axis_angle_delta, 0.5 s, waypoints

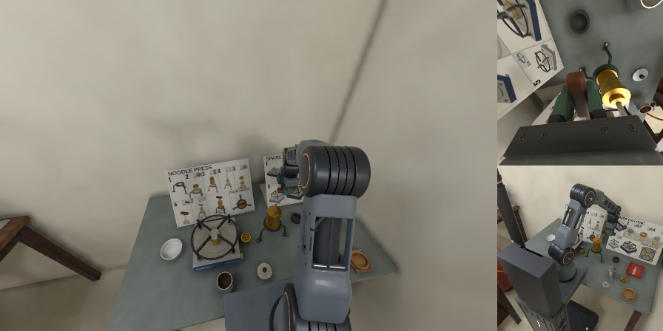R 490 -128 233, 0 0 -100, -100 6 0, 23. Base. Camera 23 148 803, 75 -16 -64, -21 -98 0

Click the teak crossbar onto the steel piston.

position: -1.3 7.3 5.0; rotation: 0.10 0.13 0.99 2.5; gripper: 0.0
base: 0.0 0.0 0.0
